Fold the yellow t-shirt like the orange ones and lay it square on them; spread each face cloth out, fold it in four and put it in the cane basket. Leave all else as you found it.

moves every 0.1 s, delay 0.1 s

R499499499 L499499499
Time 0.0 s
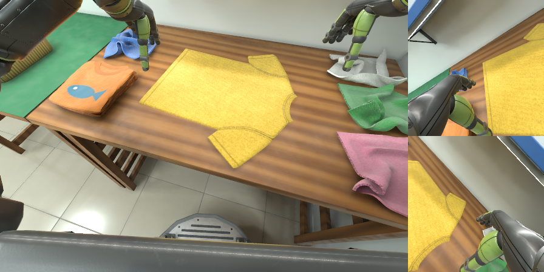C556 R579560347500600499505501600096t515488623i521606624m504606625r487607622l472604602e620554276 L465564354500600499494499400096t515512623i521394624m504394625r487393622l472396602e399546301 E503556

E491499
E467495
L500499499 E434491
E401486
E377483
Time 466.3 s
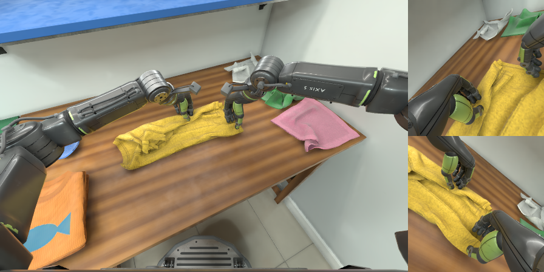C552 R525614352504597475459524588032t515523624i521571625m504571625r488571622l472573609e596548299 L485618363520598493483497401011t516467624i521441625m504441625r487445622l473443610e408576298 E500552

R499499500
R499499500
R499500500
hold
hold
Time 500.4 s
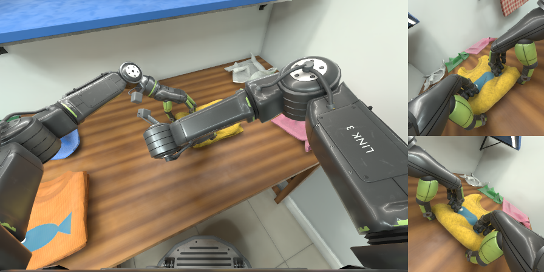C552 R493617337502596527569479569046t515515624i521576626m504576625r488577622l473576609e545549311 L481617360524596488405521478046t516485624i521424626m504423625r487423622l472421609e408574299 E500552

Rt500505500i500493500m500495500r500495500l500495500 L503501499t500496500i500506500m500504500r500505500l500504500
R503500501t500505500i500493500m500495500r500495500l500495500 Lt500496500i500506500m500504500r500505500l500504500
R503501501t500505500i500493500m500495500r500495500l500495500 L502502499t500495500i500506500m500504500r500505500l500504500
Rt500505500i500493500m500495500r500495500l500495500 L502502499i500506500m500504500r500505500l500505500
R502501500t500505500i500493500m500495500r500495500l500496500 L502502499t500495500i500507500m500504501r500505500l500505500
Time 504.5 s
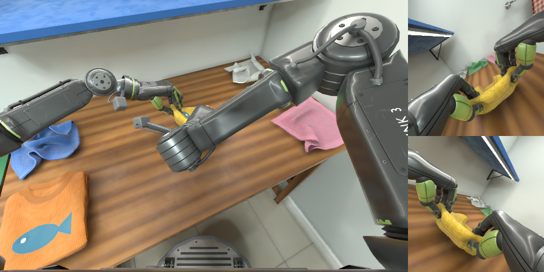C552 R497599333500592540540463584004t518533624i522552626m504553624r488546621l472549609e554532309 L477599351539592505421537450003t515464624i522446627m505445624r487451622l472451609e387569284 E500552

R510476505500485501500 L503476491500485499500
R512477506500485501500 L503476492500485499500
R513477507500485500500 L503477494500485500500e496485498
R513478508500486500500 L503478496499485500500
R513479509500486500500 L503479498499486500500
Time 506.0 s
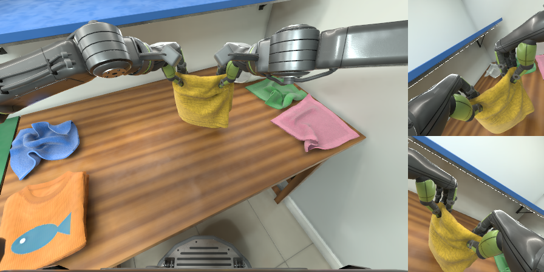C552 R512569351474593527476467591004t519533625i522552626m504552623r488544620l472549609e601519287 L485570351526593527473534410003t514464624i523446627m504444624r487450622l472451609e394552294 E500552

R501498500500499500500
Rr500499499 L500499499
hold
hold
hold
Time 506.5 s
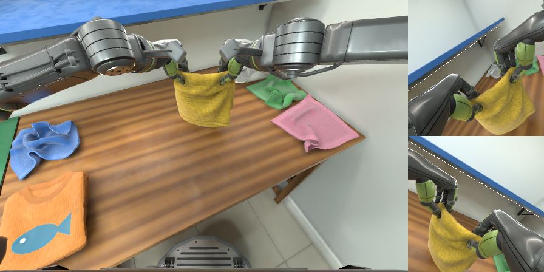C552 R512569352474593527475467591004t520533625i522552626m504552623r489544620l472549609e602519287 L485569351526593528474534410003t514464624i523446627m504444624r487450622l472451609e395552294 E500552

L499499499
R499499498
hold
hold
hold
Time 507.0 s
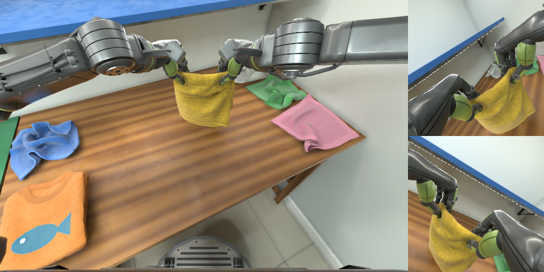C552 R512569351474593527475467591004t520533625i522552626m504552623r489544620l472549609e601519287 L485569351526593528474534410003t514464624i523446627m504444624r487450622l472451609e395552294 E500552

hold
hold
hold
hold
hold
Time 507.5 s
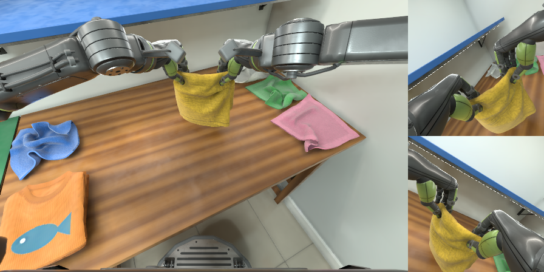C552 R512569351474593527475467591004t520533625i522552626m504552623r489544620l472549609e601519287 L485569351526593528474534410003t514464624i523446627m504444624r487450622l472451609e394552294 E500552

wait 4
R500495500 L500495499
R500491501 L500491500
R500486501 L500486502
R500483502 L500483502
R500482502501499500500 L500482502e502488501
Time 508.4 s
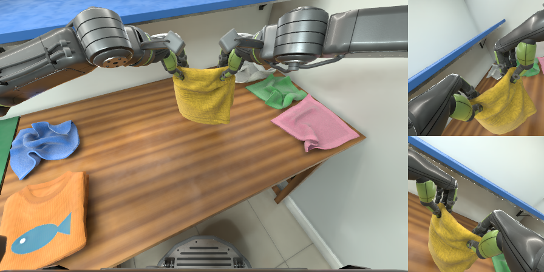C552 R512565352474593527475467591004t520533625i522552626m504552623r489544620l472549609e601517286 L485565352526593528474534410003t514464624i523446627m504444624r487450622l472451609e395550294 E500552

R500482502 L500482502
R500484502 L501483502
R500486502 L501485502
R500489501 L500489501
R500492500 L499492500
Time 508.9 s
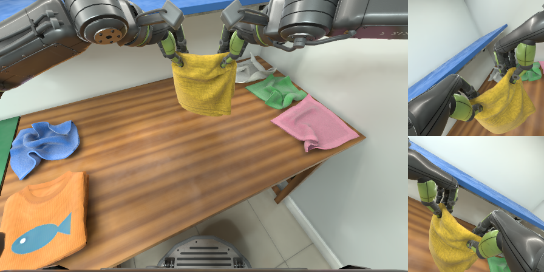C552 R512557354474592527474466590004t520533625i522552626m504552623r489544620l472549609e600514285 L485557354526593527474534410003t514464624i523446627m504444624r487450622l472451609e397545295 E500552

L499495500
hold
R500499499
hold
hold
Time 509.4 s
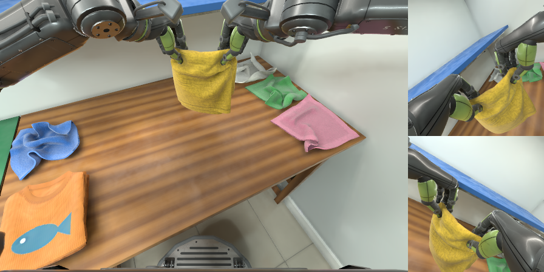C552 R512556354474593527474466590004t520533625i522552626m504552623r489544620l472549609e600513284 L485556354526593528474534410003t514464624i523446627m504444624r487450622l472451609e397544295 E500552

hold
B496504504
B489510512
L498498497 B480518522
R496496495501500499500 B472525531
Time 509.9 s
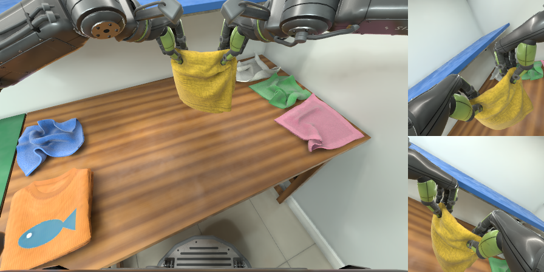C552 R512556354473592527474466591004t520533625i522552626m504552623r489544620l472549609e600513283 L485556354525593527474534410003t514464624i523446627m504444624r487450622l472451609e397544296 E500552

R496497496 B464532538
B458536544
B454539548
B451541552
B450542553
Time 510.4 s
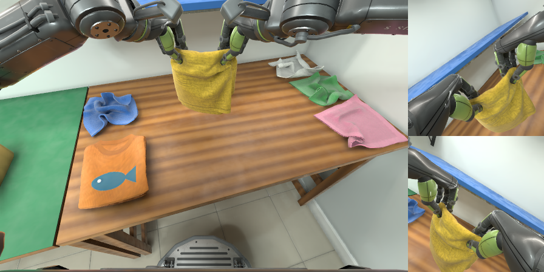C552 R512556354474592528474466590004t520533625i522552626m504552623r489544620l472549609e604513284 L485556354526593528474534410003t513464624i523446627m504444625r487450623l472451609e401544299 E500552

B451542553
B454540550
B457537545
Li495529486 B462533540
B469527534
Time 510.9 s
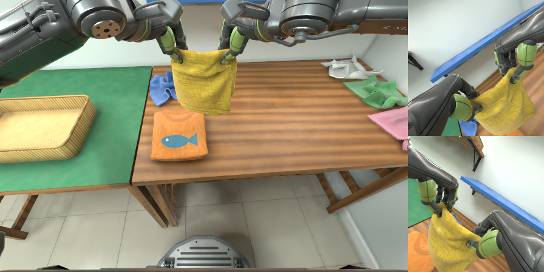C552 R512556355474593528474466590004t520533625i522552626m504552623r489544620l472549609e601513285 L486556354526592528474534410003t513463624i523446627m504444625r487450623l472451609e398544296 E500552

B477520526
B485513516
Lt508458477 B494506506
hold
hold
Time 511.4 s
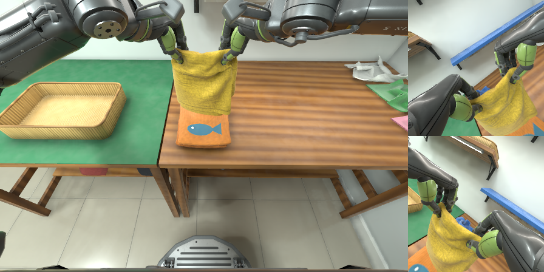C552 R513556355474592528474465590004t521533625i522552626m504552623r489544620l472549609e601514285 L486556355526592528474534410003t513464624i523446627m504444625r487450623l472451609e398544296 E500552

hold
hold
L498498496500500500500
L499498498
hold
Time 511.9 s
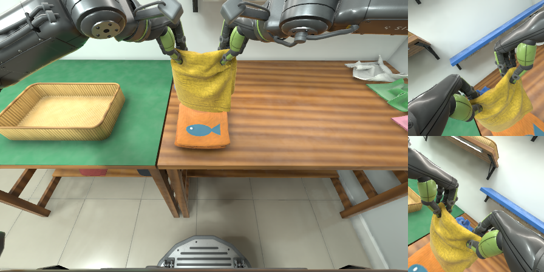C552 R512556354474592528474466590004t521533625i522552626m504552623r489544620l472549609e600513284 L485556354526593527474534410003t513464624i523446627m504444625r487450623l472451609e397544295 E500552

hold
hold
hold
hold
hold
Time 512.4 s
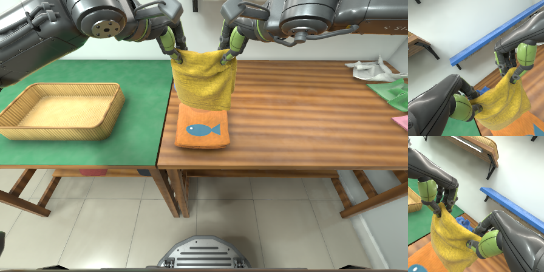C552 R512556354474592528474466590003t521533625i522552626m504552623r489544620l472549609e600513284 L485556354526593527474534410003t513464624i523446627m504444625r487450623l472451609e397544295 E500552

hold
hold
hold
hold
hold
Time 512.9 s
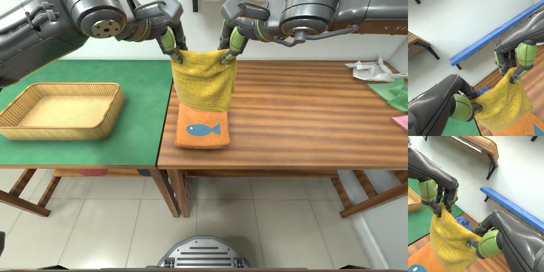C552 R512556354474592528474466590003t521533625i522552626m504552623r489544620l472549609e600513284 L485556354526593527474534410003t513464624i523446627m504444625r487450623l472451609e397544295 E500552

R500499503 L500499503
R500499509 L500499509
R500499514 L500499515
R500499518 L500499518
R500499519 L500499519
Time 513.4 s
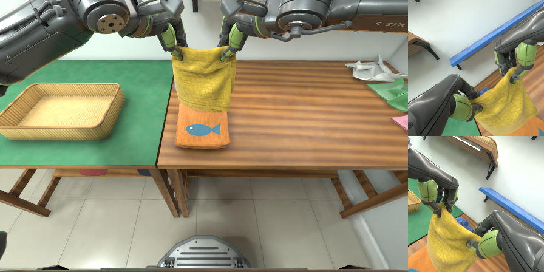C552 R512556359474593528474466590003t521533625i522552626m504552623r489544620l472549609e599514286 L485556359526593527474534410003t513464624i523446627m504444625r487450623l472451609e398544296 E500552

R500500519 L499499519
R500500519 L500500518
R499500518 L500500518
R500500517 L500500518
R500500517 L500500517
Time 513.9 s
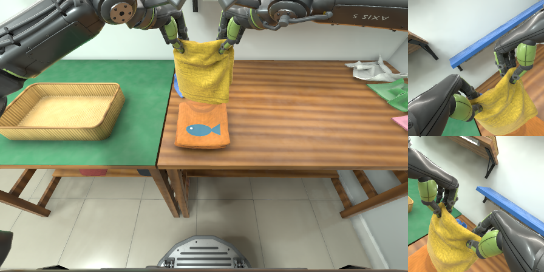C552 R512557370474593527474466590003t521533625i522552626m504552623r489544620l472549609e595516290 L485556370526593527474534410003t513464624i523446627m504444625r487450623l472451609e402545299 E500552

R500501518 L500502517
R500503518 L500503518
R500506519e489504509 L499506519501499500500e508501504
R500509519 L500508519
R500510517 L500510517
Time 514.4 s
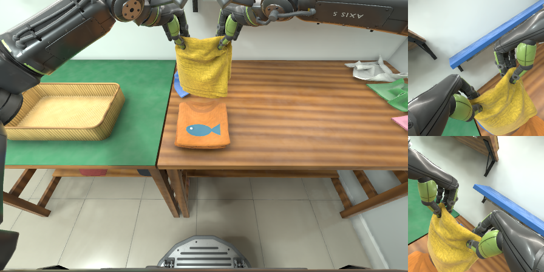C552 R512559381474593527474466590003t521533625i522552626m504552623r489544620l472549609e590518294 L485559381525593527474534410003t513464624i523446627m504444625r487450623l472451609e407546302 E500552

R501511513 L500511513
R500510505 L500510505
R500509497 L499509497
R500508488 L499509488
R501508482 L500508482
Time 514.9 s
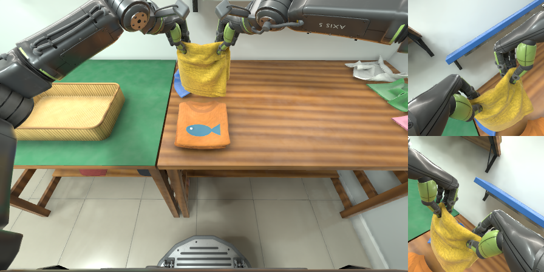C552 R512565384474593528474466590003t521533625i522552626m504552623r489544620l472549609e588522297 L485565384526593528474534410003t513464624i523446627m504444625r487450623l472451609e409549302 E500552

R500508478 L500508479
R500509478 L500509478
R500510480 L500510479
R501511482 L500511482
R500511483 L500511484e491503494
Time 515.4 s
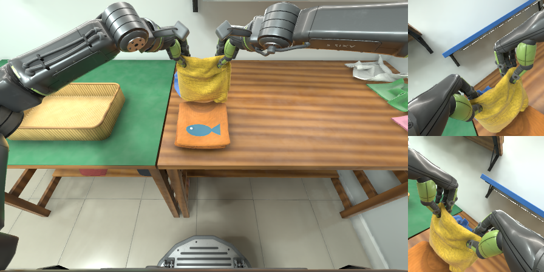C552 R512571374474592528474465590003t521533625i522552626m504552623r489544620l472549609e593523295 L485571374526592528474535410003t513464624i523446627m504444625r487450623l472451609e403553300 E500552

R500511484 L500511484
R500512484 L500511484
R500513484 L500513484499500500500
R500513485 L500513485
R500513485 L500513485
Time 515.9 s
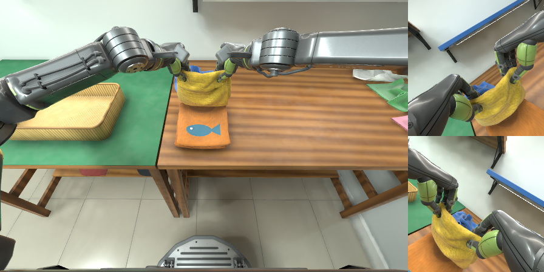C552 R512579365474592528474465590003t521533625i522552626m504552623r489544620l472549609e598528294 L485579365526593528475534409003t513464624i523446627m504444625r487450623l472451609e398557296 E500552

R500513485e504505499 L500512485
R500512485 L501512484
R500512484 L500513484
R500513485 L500513485
R500513485 L500513485501501500500
